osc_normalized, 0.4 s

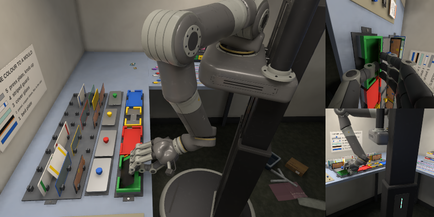R 320 318 60, 78 33 -54, 51 18 84, 0, tips 0 -12 176, 30 8 178, 0 9 178, -30 10 178. Base. Camera 82 784 712, 24 -77 -59, -95 -32 4

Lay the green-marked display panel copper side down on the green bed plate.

[0.003, -0.001, -0.025, -0.183, 0.390, 0.019, 0.90, 0.000, -0.049, 0.004, 0.000, 0.040, 0.002, 0.000, 0.044, 0.001, 0.000, 0.045, 0.001, 0.000, 0.000, 0.000]
